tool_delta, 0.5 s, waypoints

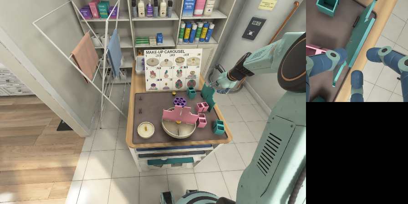R 384 505 541, -2 90 43, 100 0 5, 30, tips 0 -23 146, 20 11 147, -20 12 147. Base. Camera 1533, 0 76 64, 100 0 0

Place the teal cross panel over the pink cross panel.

R490500521500500500499t500500500i500500500m500500500
